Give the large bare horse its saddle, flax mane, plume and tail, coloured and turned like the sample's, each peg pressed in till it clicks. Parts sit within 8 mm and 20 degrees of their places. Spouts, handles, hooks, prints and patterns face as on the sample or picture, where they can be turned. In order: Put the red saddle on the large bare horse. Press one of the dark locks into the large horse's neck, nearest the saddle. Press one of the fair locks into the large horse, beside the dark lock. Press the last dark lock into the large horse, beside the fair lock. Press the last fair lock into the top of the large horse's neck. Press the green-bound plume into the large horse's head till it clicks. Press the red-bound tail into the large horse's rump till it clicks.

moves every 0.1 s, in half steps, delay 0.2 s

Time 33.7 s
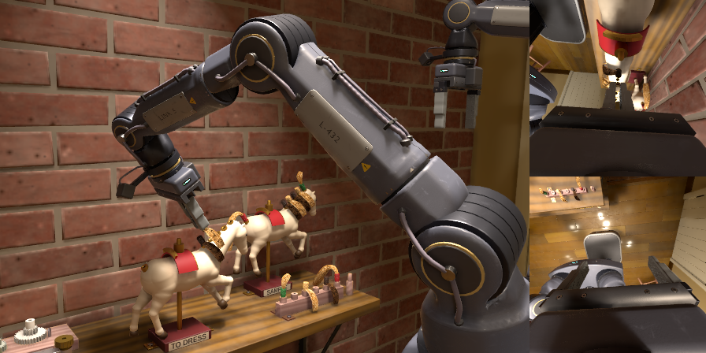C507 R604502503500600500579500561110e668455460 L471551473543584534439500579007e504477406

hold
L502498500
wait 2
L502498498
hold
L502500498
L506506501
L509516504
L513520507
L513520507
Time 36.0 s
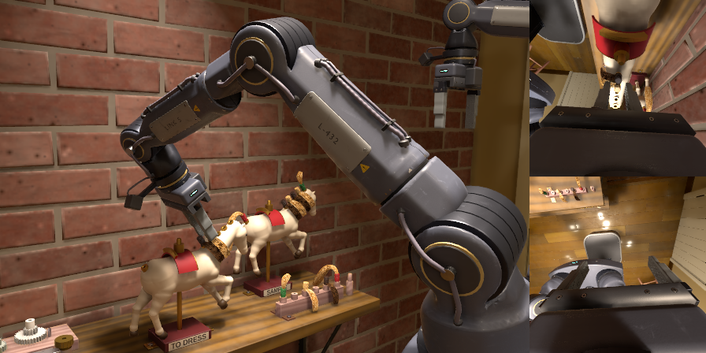C507 R604502503500600500579500561110e668455460 L474556475543584534439500579026e504477407

hold
L495484493
L488470487
L485454485
L490444488500500502500
L513446505497500504500
L543456527494500507500
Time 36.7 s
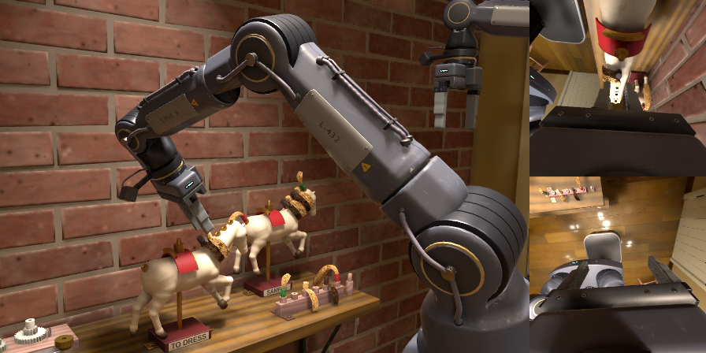C507 R604502503500600500579500561110e668455460 L472551473543584534438500579026e504476406

L570466547492500511500
L583474556489500516500
L588480559488500518500
L590484559488500518500
L590498557486500518500
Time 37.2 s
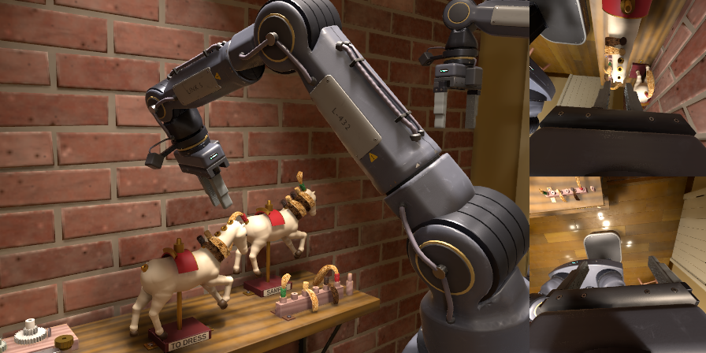C507 R604502503500600500579500561110e668455460 L483541480536589529438500579026e513469408

L587514552486500520500
L588536551486500520500
L585550546488500520500
L578566538488500518500
L573572533488500518500
